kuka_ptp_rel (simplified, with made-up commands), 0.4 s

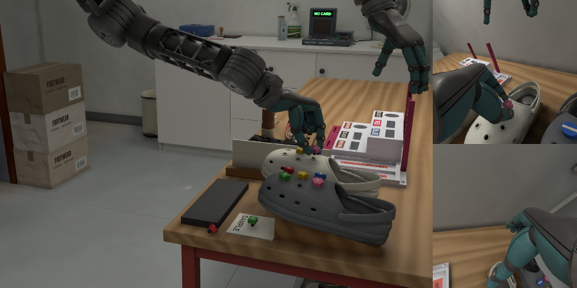R joints -58 145 26 113 -84 73 2, 432 -334 284, 14 4 -99, -49 -87 -10, 96, tips 15 -12 123, 21 106 124, 4 106 125, -13 107 122. L joints 45 8 -104 97 -6 -58 101, 325 -199 148, 2 -37 -93, -91 38 -17, 9, tips 15 -29 124, 15 -61 126, 7 -44 67, -10 -41 59. Torso joints 552. Base. Camera -620 -507 476, 82 47 -32, 50 -87 0

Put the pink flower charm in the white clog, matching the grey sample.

L: PTP_REL {A1 0.00, A2 -0.04, A3 -0.21, A4 -0.46, A5 -0.18, A6 0.60, A7 -0.26}
L: GRIP(0.0)
